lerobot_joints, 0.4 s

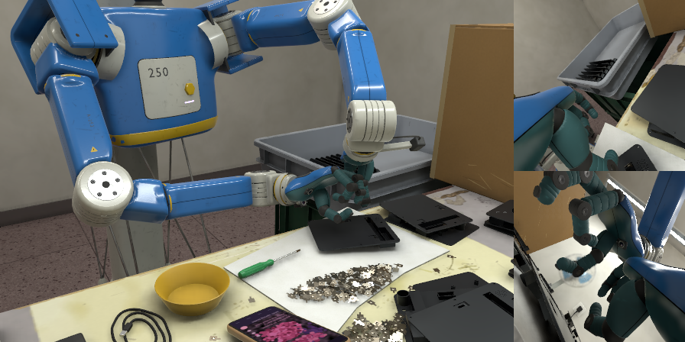R joints 39 19 -70 92 -62 -72 82, 616 51 817, 92 -9 -39, 40 26 88, 5, tips 18 32 107, 18 62 108, 6 43 74. L joints 98 27 -116 65 -58 99 9, 556 148 798, 1 10 -99, 79 -61 -6, 34, tips 15 -10 115, 15 -84 116, 6 -34 76. Torso joints 502. Base. Camera 1022 -606 1155, -67 66 -33, 70 71 0
{"right_j1.pos": 39.2, "right_j2.pos": 18.6, "right_j3.pos": -70.2, "right_j4.pos": 92.2, "right_j5.pos": -62.2, "right_j6.pos": -71.8, "right_j7.pos": 81.9, "right_grip.pos": 6, "right_thumb_x.pos": 18.1, "right_thumb_y.pos": 32.3, "right_thumb_z.pos": 106.6, "right_index_x.pos": 17.8, "right_index_y.pos": 61.9, "right_index_z.pos": 107.8, "right_middle_x.pos": 6.4, "right_middle_y.pos": 43.4, "right_middle_z.pos": 74.1, "left_j1.pos": 97.9, "left_j2.pos": 26.6, "left_j3.pos": -116.4, "left_j4.pos": 65.2, "left_j5.pos": -58.0, "left_j6.pos": 98.7, "left_j7.pos": 9.0, "left_grip.pos": 36, "left_thumb_x.pos": 15.1, "left_thumb_y.pos": -9.8, "left_thumb_z.pos": 114.8, "left_index_x.pos": 15.0, "left_index_y.pos": -84.0, "left_index_z.pos": 115.7, "left_middle_x.pos": 6.0, "left_middle_y.pos": -34.4, "left_middle_z.pos": 75.8, "t1.pos": 502.0, "forward.pos": 0.0, "left.pos": 0.0, "turn_left.pos": 0.0}

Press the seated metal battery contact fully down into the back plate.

{"right_j1.pos": 37.8, "right_j2.pos": 16.8, "right_j3.pos": -69.5, "right_j4.pos": 87.7, "right_j5.pos": -66.9, "right_j6.pos": -71.6, "right_j7.pos": 93.9, "right_grip.pos": 5, "right_thumb_x.pos": 18.0, "right_thumb_y.pos": 32.4, "right_thumb_z.pos": 106.7, "right_index_x.pos": 17.6, "right_index_y.pos": 61.5, "right_index_z.pos": 107.7, "right_middle_x.pos": 6.4, "right_middle_y.pos": 43.4, "right_middle_z.pos": 73.6, "left_j1.pos": 97.9, "left_j2.pos": 26.6, "left_j3.pos": -116.4, "left_j4.pos": 65.1, "left_j5.pos": -58.0, "left_j6.pos": 98.7, "left_j7.pos": 9.0, "left_grip.pos": 36, "left_thumb_x.pos": 15.0, "left_thumb_y.pos": -9.2, "left_thumb_z.pos": 114.3, "left_index_x.pos": 14.8, "left_index_y.pos": -84.1, "left_index_z.pos": 115.4, "left_middle_x.pos": 5.9, "left_middle_y.pos": -35.1, "left_middle_z.pos": 74.9, "t1.pos": 502.1, "forward.pos": 0.0, "left.pos": 0.1, "turn_left.pos": 0.0}
